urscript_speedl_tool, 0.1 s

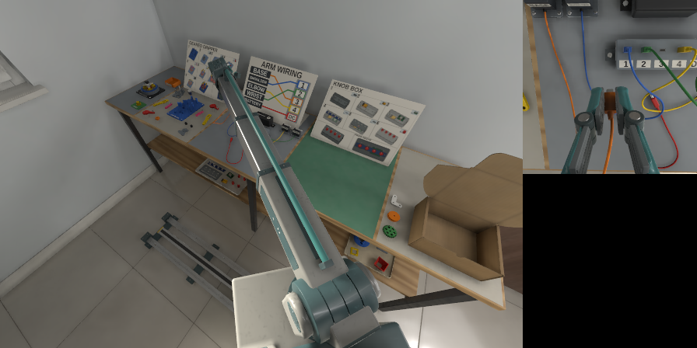R -145 603 909, 14 96 26, 86 1 -51, 12. Base. Camera 1561, 0 79 61, 100 0 0

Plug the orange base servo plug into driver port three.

speedl(in_tool([0.092, 0.136, 0.010, -0.03, -0.72, 0.04]), a=5)
rq_move(255)
set_base([0.000, 0.000, 0.00])
